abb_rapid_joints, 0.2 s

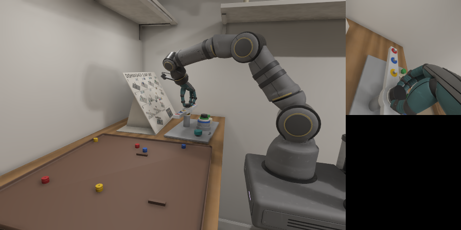R joints 14 30 -12 75 -29 86 109, 439 -264 126, 1 0 -100, -63 -78 -1, 25, tips 12 21 104, 20 58 105, 5 58 105. Torso joints 475. Base. Camera 265 621 283, 26 -94 -23, -96 -27 3
MoveAbsJ [13.5,29.7,-12.0,74.7,-29.4,86.3,109.2], vmax, fine, tool0;
g_MoveTo 25.0;
Set_thumb [12.1,20.7,104.1];
Set_index [19.9,58.3,105.5];
Set_middle [4.9,58.2,105.1];
Set_torso [474.9];
Set_base [0.0,0.0,0.0];

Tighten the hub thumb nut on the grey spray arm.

MoveAbsJ [15.3,40.4,-14.6,58.4,-21.6,102.1,121.4], vmax, fine, tool0;
g_MoveTo 9.8;
Set_thumb [13.9,35.5,100.2];
Set_index [18.8,51.6,103.8];
Set_middle [4.9,52.0,102.8];
